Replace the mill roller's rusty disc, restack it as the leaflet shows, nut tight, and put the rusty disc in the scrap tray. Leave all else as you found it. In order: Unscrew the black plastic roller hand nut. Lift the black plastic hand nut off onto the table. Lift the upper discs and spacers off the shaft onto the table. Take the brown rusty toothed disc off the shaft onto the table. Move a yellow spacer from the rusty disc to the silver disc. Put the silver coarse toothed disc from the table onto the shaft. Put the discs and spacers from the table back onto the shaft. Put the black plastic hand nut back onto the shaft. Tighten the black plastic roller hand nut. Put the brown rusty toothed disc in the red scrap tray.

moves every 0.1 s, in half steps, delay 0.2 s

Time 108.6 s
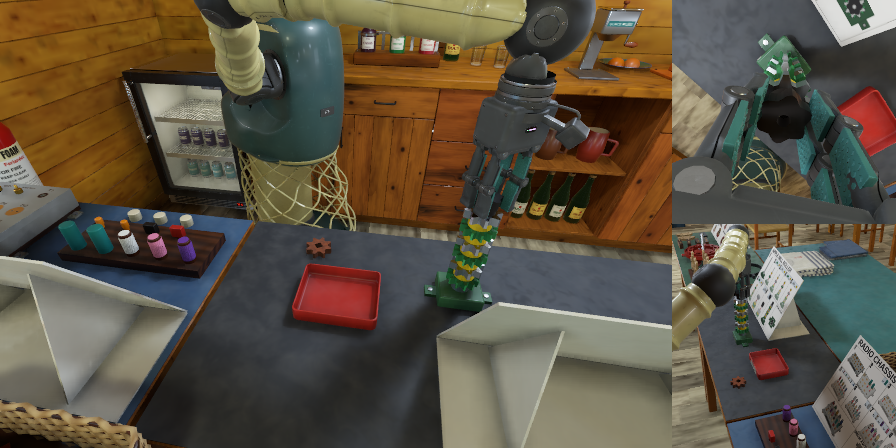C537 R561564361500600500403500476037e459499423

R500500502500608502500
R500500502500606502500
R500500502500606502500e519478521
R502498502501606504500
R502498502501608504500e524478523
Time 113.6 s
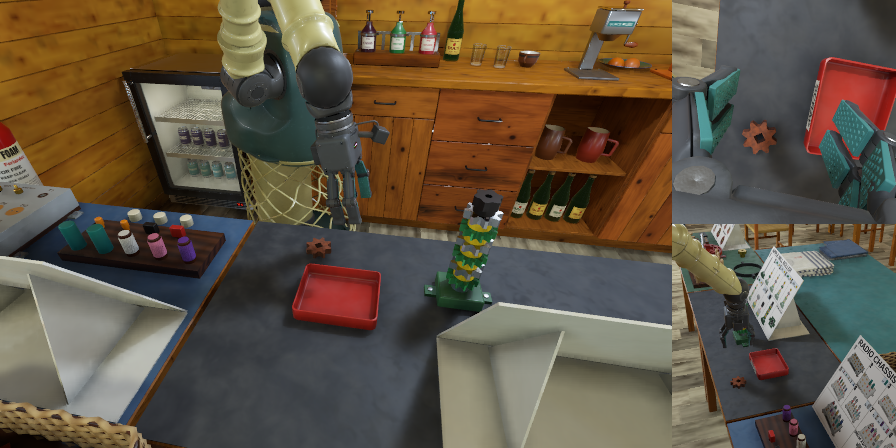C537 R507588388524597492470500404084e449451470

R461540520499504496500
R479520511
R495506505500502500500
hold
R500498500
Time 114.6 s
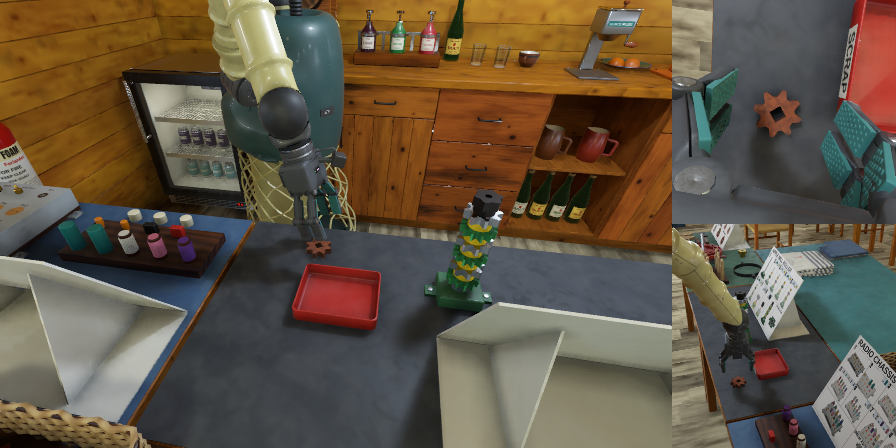C537 R496600394528596490466500406084e441453465

R500550498e496526458
R500542500e495524464
R498530502e499516478
R500514502e500508488
Re499502496
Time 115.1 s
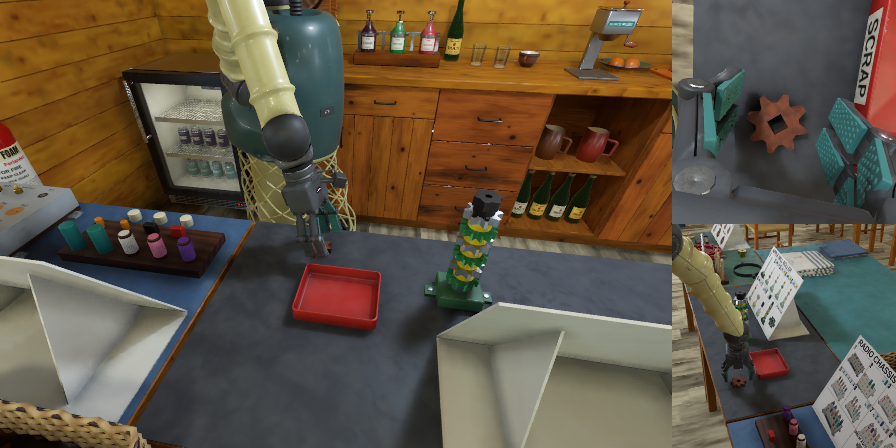C537 R496612393527596490466500406075e441459456

hold
hold
R500500500500500500460
R500500502500500500460
R500500502500500500460
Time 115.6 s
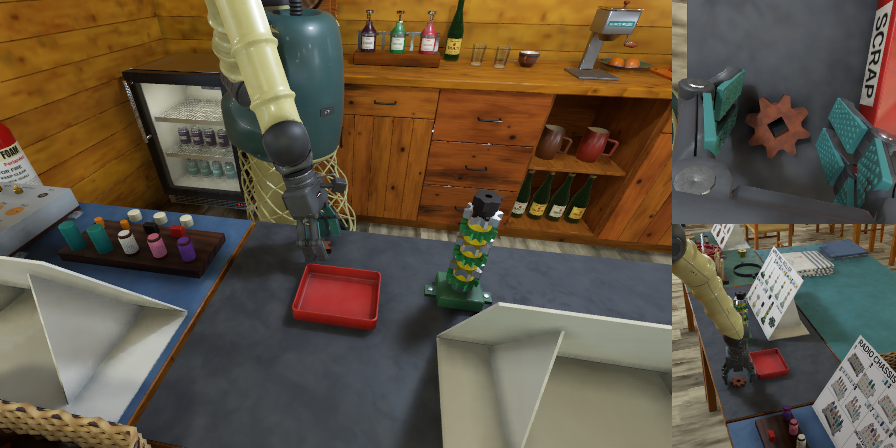C537 R496613393528596490466500406072e441459456

R500498500500500500460
R500498500500500500490
R500498500500500500490
R500486502500500500490
R500466500
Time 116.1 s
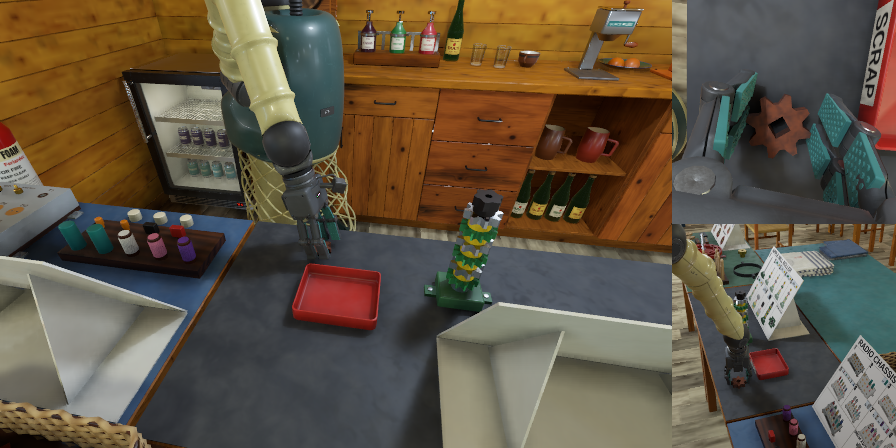C537 R496613393528596490466500406057e441459456

R503448495
R506440485
R511450464
R519470440
R525486421
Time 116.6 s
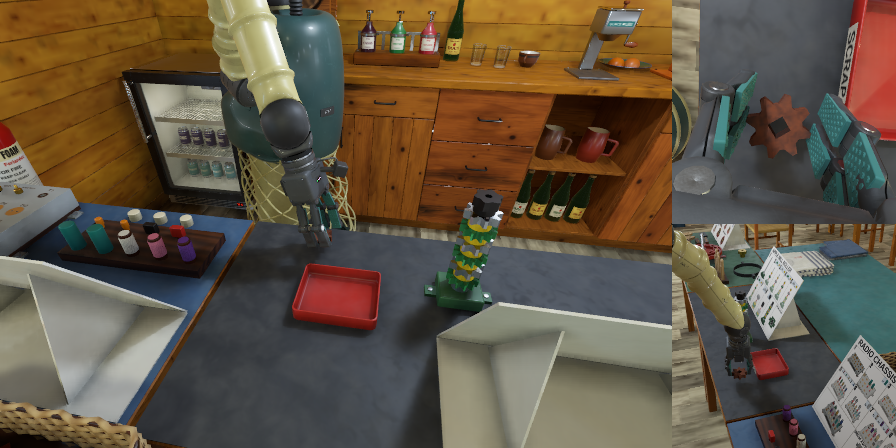C537 R497601389528596490466500406057e442455462

R529494413
R529494411e521538454
R529496411e519540453
R525504423
R518518445
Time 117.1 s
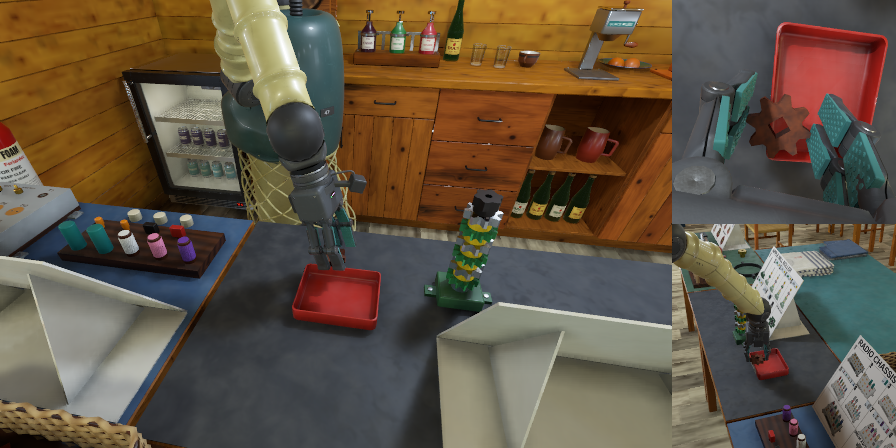C537 R505599366527596491466500406057e449464452

R512534470
R504550489
R500552498
R498538502
R500520502
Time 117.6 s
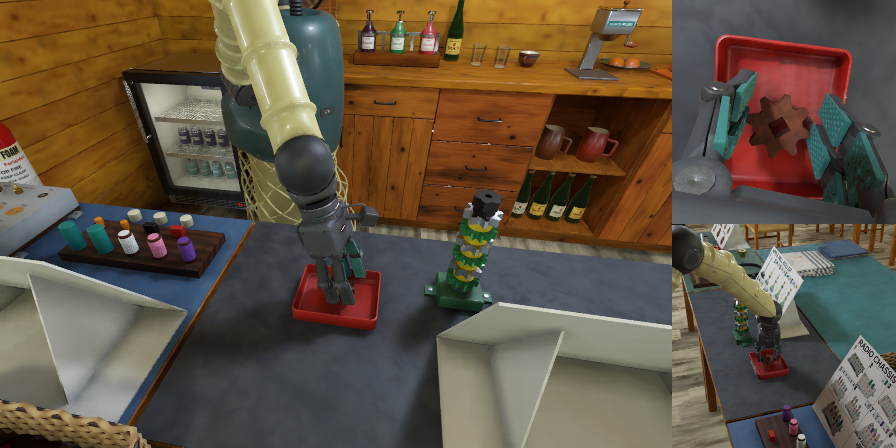C537 R507609357527596490466500406057e452472442

hold
hold
hold
R500500500500500500515
hold
hold
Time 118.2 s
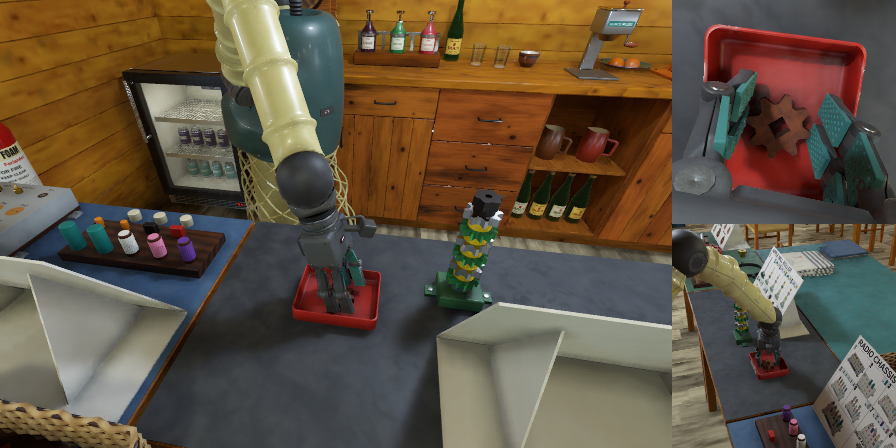C537 R507612357528596490466500406057e453474441

R500500502
R500496502
R500476502
R500450500
R500426502500500500503e491466534
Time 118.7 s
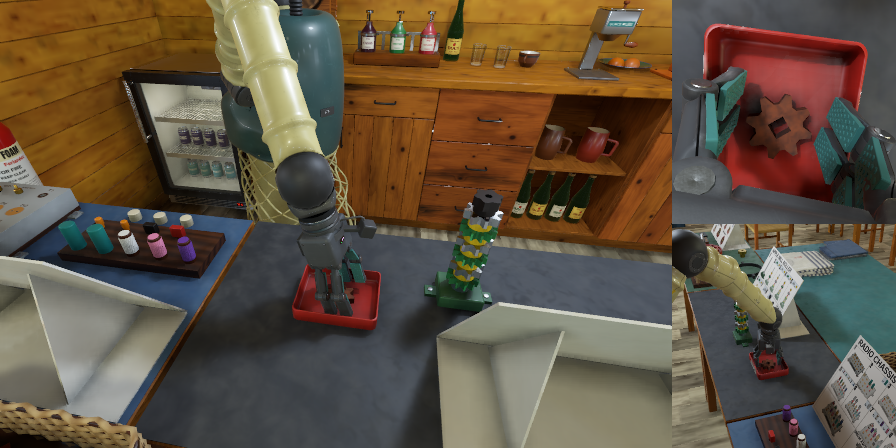C537 R507611358528596490466500406072e452473442

R502408502500500500511e488460540
R500402500e490460544
R500400500500500500512e493462546
R502404500e494466543
R502408500500500502507e496470539
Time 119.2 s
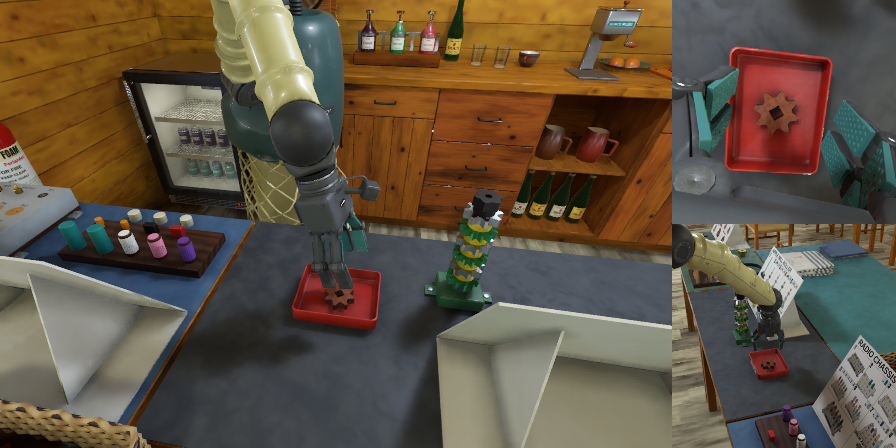C537 R507589358528595490466500406086e450462453

R500430500e496478529
R500454500e497486519
R502478500e499494508
Re500498502
hold
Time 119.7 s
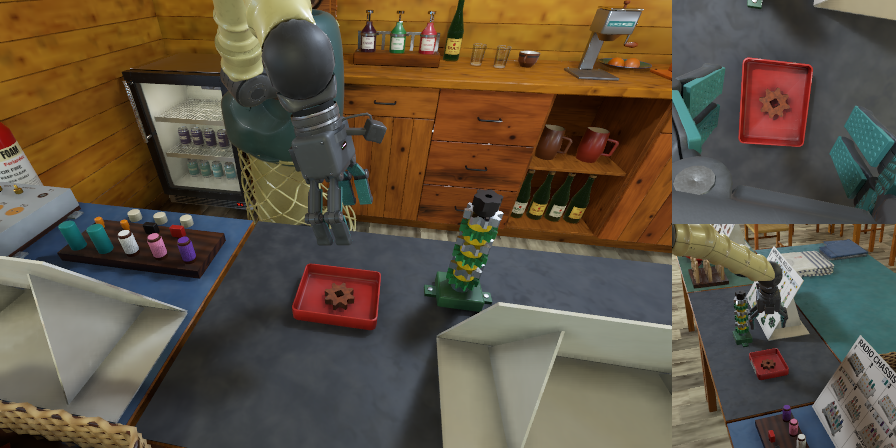C537 R507570358527596489466499406100e449457460

hold
hold
hold
hold
hold
